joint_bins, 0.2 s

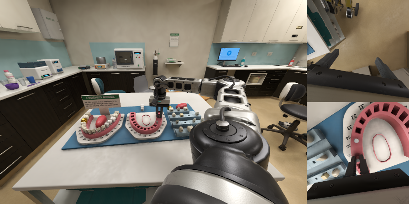R joints 74 96 -77 98 -89 87 -113, 328 -531 918, 0 0 -100, 91 42 0, 12. L joints -15 140 39 85 138 -106 26, 377 298 1240, 0 0 -100, 0 100 0, 110. Torso joints 381. Base. Head -58 28. Camera 88 -77 1282, 47 -75 -47, -85 -53 0

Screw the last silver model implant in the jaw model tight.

123 128 132 128 128 127 219 19 128 128 128 128 128 128 128 255 128 128 128 128 128 128
